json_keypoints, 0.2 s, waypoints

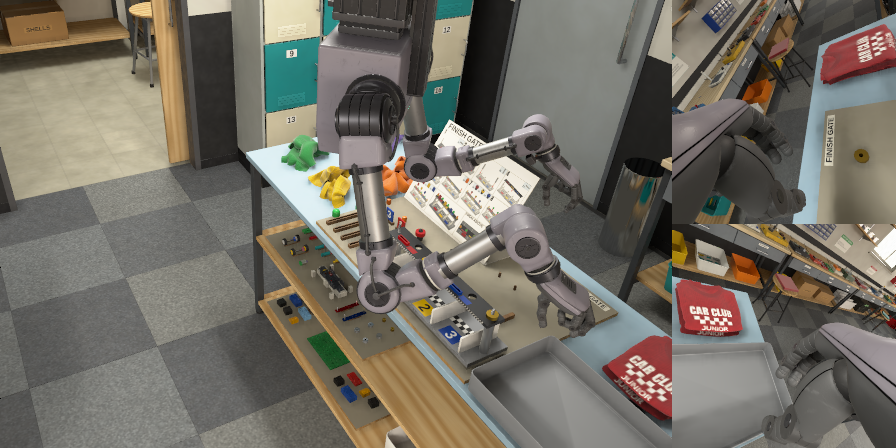R 481 -330 324, 0 0 -100, 100 0 0, 43, tips 15 18 124, 23 76 125, 5 76 125, -11 40 65, -27 38 59. L 500 281 238, -1 0 -100, -98 18 1, 38, tips 15 -20 124, 23 -74 126, 5 -74 125, -11 -40 66, -27 -38 59. Base. Camera 273 -1377 1203, -20 80 -57, 96 27 4
{"right": {"points": [481.0, -330.1, 444.4, 449.4, -330.4, 324.5, 511.9, -330.5, 324.3], "thumb": [14.8, 18.3, 124.5], "index": [23.1, 75.8, 125.3], "middle": [5.0, 75.8, 124.9], "ring": [-11.3, 40.1, 65.5], "little": [-27.1, 37.7, 59.1]}, "left": {"points": [501.3, 281.0, 358.3, 471.7, 285.9, 238.5, 529.2, 275.6, 238.1], "thumb": [15.0, -20.3, 124.4], "index": [22.9, -73.6, 125.7], "middle": [5.0, -73.8, 125.5], "ring": [-11.3, -39.9, 66.2], "little": [-27.1, -37.7, 59.2]}, "base": [0.0, 0.0, 0.000]}

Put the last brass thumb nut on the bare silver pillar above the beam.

{"right": {"points": [481.1, -330.4, 444.2, 449.6, -330.6, 324.3, 511.9, -330.7, 324.1], "thumb": [14.5, 18.0, 124.5], "index": [23.1, 76.3, 125.3], "middle": [5.0, 76.2, 124.9], "ring": [-11.5, 39.6, 65.3], "little": [-27.1, 37.7, 59.2]}, "left": {"points": [511.6, 252.4, 309.3, 482.4, 261.0, 189.2, 541.8, 244.4, 189.4], "thumb": [15.1, -18.4, 124.4], "index": [23.3, -75.4, 125.7], "middle": [5.0, -74.9, 125.5], "ring": [-11.4, -39.9, 65.6], "little": [-27.1, -37.8, 59.1]}, "base": [-0.1, 0.1, 0.000]}
